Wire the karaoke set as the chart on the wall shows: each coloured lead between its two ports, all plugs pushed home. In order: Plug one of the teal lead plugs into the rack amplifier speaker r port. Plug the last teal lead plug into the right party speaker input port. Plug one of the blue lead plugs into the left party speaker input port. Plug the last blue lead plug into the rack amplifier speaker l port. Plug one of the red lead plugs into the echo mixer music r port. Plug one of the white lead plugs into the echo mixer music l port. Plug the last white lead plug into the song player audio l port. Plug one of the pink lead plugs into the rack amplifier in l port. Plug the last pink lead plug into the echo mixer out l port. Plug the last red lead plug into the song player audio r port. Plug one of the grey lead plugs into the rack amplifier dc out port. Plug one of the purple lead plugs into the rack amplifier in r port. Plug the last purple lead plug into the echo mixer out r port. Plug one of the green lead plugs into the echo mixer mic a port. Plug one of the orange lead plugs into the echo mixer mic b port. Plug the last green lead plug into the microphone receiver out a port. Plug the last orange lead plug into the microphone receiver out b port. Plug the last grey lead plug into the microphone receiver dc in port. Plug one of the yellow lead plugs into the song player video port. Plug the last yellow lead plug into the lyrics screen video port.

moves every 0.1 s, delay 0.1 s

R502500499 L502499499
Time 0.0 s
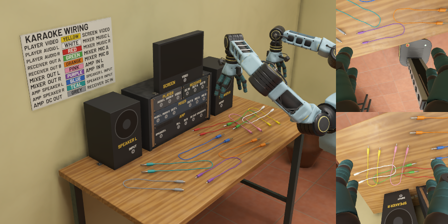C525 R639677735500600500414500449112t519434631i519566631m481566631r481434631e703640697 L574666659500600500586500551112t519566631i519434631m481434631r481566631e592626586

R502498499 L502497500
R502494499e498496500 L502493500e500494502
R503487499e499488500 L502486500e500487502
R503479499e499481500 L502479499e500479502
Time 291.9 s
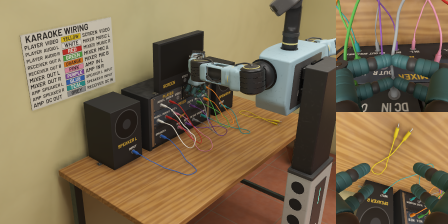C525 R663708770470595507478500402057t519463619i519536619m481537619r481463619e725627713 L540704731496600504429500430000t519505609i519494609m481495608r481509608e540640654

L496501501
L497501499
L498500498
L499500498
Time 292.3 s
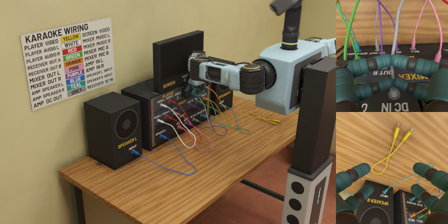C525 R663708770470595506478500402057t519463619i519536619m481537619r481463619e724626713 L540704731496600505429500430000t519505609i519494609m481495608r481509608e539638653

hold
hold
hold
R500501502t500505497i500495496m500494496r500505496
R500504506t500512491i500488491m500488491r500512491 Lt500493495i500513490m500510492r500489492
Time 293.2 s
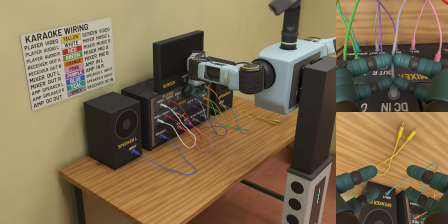C525 R662711775470595507476499403036t519474611i519526611m481526611r481474612e723627717 L540704731496600505429500430009t519514614i519489612m481489612r481514611e538638653

R496520523498555496500t500508495i500490494m500490494r500510494 L506475472500501501500i500486502m500486502r500513502
R494520523497563496500t500501499i500499498m500499498r500502498 L500471452501503501500i500495500m500495500r500504500
R491520523497567496500t500503497i500495496m500495496r500505496 L485478435502505502500m500499500
R489522523496569496500t500497500i500504500m500503500r500497500 L469491425502507502500
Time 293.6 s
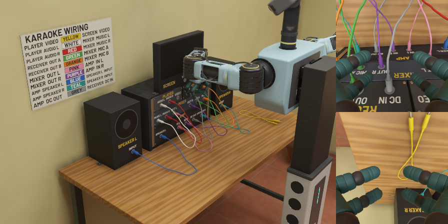C525 R662719784481597517430499428026t519478609i519521609m481521609r481479609e718628725 L541698725495600505428500430057t519536619i519463619m481463619r481537619e531635646

R487526519496570497500i500503501 L457501422502508502500e460495422
R485530512496570498500t500498501 L453507421502509502500
R484531500496570500500m500502501r500498501 L452509421502509502500
R484530488496569501500 L452510420502509502500
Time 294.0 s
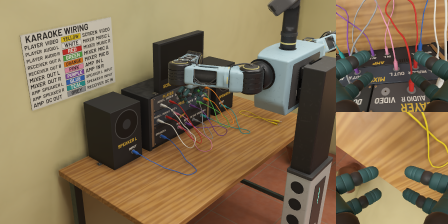C525 R657729791501598518400500508032t519476609i519524609m481523609r481477609e705635739 L527697698492599510422501438058t519537619i519463619m481463619r481537619e514633614

R485526479496569502500e473510519 L453510418502509503500e496500412
R486522475496569503500e477508515 L457510417503509503500
R487520474497569504500 L464510414503509503500
R489520474497569505500 L471511412503509502500
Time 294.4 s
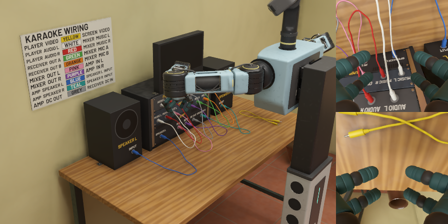C525 R653737785509599509429500570032t519476609i519524609m481524609r481476609e699637744 L513699675491598515416500445058t519537619i519463619m481463619r481537619e513633592

R491520475498569506500 L480510410503509502500
R493520476499569506500 L486510409503509502500
R495519476501569506500 L490509408503509502500
R497519476502566506500 L491509408503509502500
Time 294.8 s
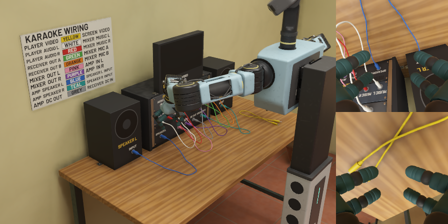C525 R650744777507600500500500600032t519476609i519524609m481524609r481476609e696639746 L505703647490597520411501454058t519537619i519463619m481463619r481537619e524633562

R498519476502556505500 L491509408503509502500e568494442
R498518476502543504500e498503501 L491509409503508502500e569495454
R498514479501526503500e498502501 L492509412503507502500e564497465
R498510484 L493508419503507502500e555498475
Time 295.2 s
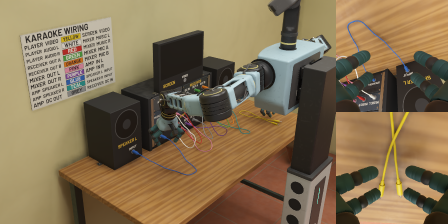C525 R648751768501600500565499576032t519476609i519524609m481524609r481476609e696641745 L501706613490596526406500465058t519537619i519463619m481463619r481537619e551631538

R499506490 L495507435502505501500
L497505453
L498503474
L500501488
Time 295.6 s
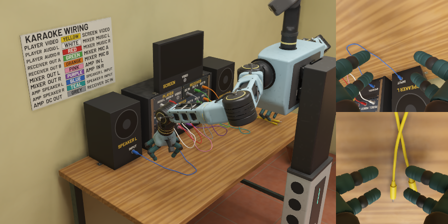C525 R648753765500600500570500571032t519476609i519524609m481524609r481476609e695641746 L499708593491595530405500470058t519537619i519463619m481463619r481537619e562631534

hold
hold
hold
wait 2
R501500500
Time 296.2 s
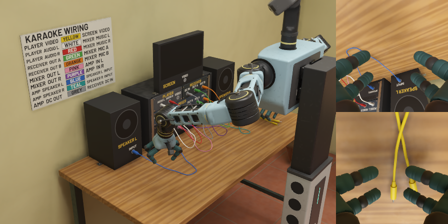C525 R648753765500600500570500572032t519476609i519524609m481524609r481476609e695641746 L499709591491595529405500470058t519537619i519463619m481463619r481537619e563630534

hold
hold
R501500500
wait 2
R502501500500501500500t500505500i500495500m500495500r500505500
R502502501
R502503501500502500500t500505500i500495500m500495500r500505500
R502504501t500505500i500495500m500495500r500505500
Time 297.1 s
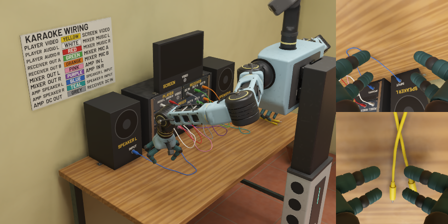C525 R648753766500600500570500571026t519479609i519521609m481521609r481479609e695641746 L499709591491595529405500470058t519537619i519463619m481463619r481537619e563630534

R502505501501501500500t500501500i500498499m500498499r500502499
R502506500501501500500t500504498i500492496m500493496r500508496
R502507500t500502499i500497498m500497498r500503498
R501509500t500505497i500492496m500492496r500508496
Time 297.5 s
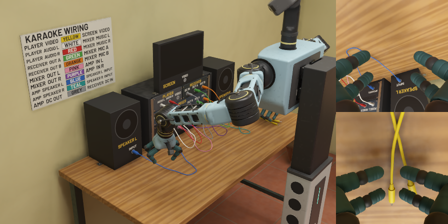C525 R648755766500600501572500570016t519484608i519515608m481515607r481485607e694642746 L499709591491595529405500470058t519537619i519463619m481463619r481537619e563630534

R501510500t500501500i500499500m500499500r500501500
R501511499t500499502i500502503m500502503r500498503
R501509499i500504503r500496503
R501508499i500503502
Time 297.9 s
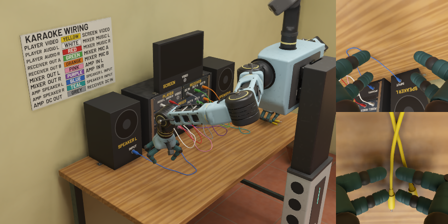C525 R649758766500600501572500570011t519486608i519513607m481513607r481487607e693644747 L499709591491595529405500470058t519537619i519463619m481463619r481537619e563630534

hold
Rm500502502
Ri500501501 L501499502
Rr500498501 L501499502
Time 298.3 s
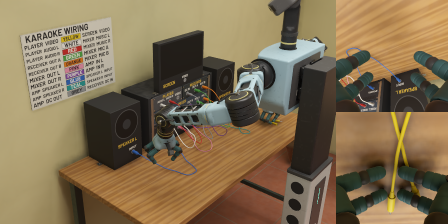C525 R648759766500600502572499570014t519485608i519515608m481515608r481486608e692644747 L499709590491595529405500470058t519537619i519463619m481463619r481537619e563630534

Rm500502503r500498502
hold
Rr500498502
Rt500498501i500502501
R501506500499500501500t500504501i500496501m500497502r500504501
R501508500499500502500m500496501
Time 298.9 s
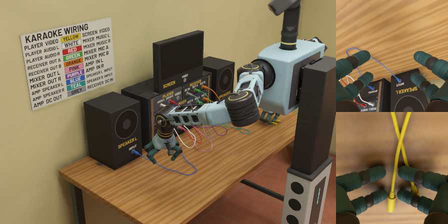C525 R648759766500600502572499570014t519485608i519515608m481515608r481485608e692644747 L499709591491595529405500470058t519537619i519463619m481463619r481537619e563630534

R501509500t500504501
Rt500504501i500501501m500497502r500504501
R502509501498499501500t500504501i500501501m500497502r500504501
R502509501t500504501m500502502r500499502
